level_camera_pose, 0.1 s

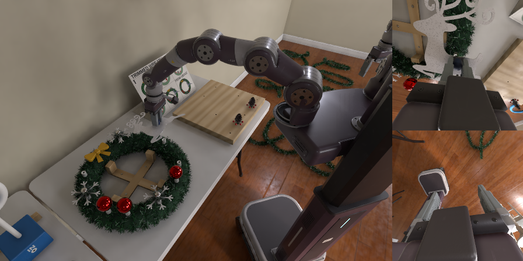R 861 586 1020, 0 100 0, 96 0 28, 94. L -173 700 782, -4 100 -2, 39 3 92, 22. Base. Camera 1652, 0 70 72, 100 0 0
R715647505500600500596500528094 L457675446496600498539503592022 B500500500

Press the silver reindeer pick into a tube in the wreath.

L462677442496600498539503592000
